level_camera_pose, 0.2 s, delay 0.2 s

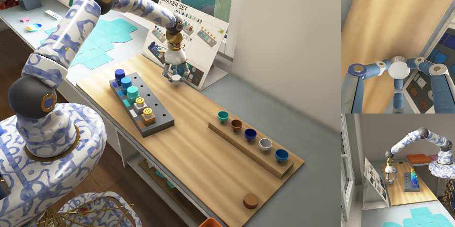R 5 744 1001, 1 100 1, 82 -1 58, 33, tips 0 -23 145, 22 13 146, -22 13 146. Base. Camera 798, -2 69 72, 100 2 0
R501686500501600501582499558033t500500500i500500500m500500500 B500500500

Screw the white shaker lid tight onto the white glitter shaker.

R494679489501600501520499598016t500527485i464480475m536481475
